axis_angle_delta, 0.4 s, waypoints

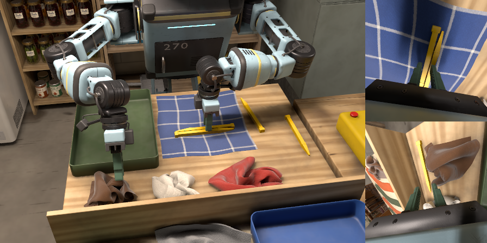R 724 -277 108, 50 -1 -87, -87 0 -50, 30. L 460 9 26, 0 0 -100, 100 0 0, 22. Base. Camera 1441 -201 832, -78 10 -62, 14 99 -1

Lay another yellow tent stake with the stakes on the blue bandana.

right position: 1.8 -0.4 -1.3; rotation: 0.00 1.00 -0.01 5.1; gripper: 2.4
left position: 0.0 0.0 1.8
